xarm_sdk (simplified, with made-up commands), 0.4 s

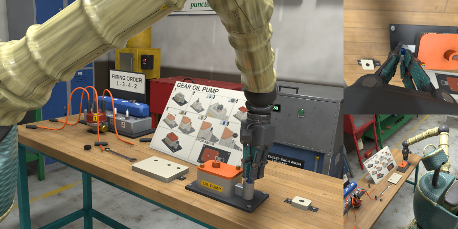R 689 -465 83, 0 0 -100, 9 100 0, 11. Camera -68 -945 447, 66 72 -23, 74 -67 3
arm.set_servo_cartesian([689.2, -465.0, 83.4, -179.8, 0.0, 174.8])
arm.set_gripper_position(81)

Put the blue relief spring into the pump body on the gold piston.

arm.set_servo_cartesian([689.2, -464.7, 76.0, -179.8, 0.1, 174.9])
arm.set_gripper_position(60)
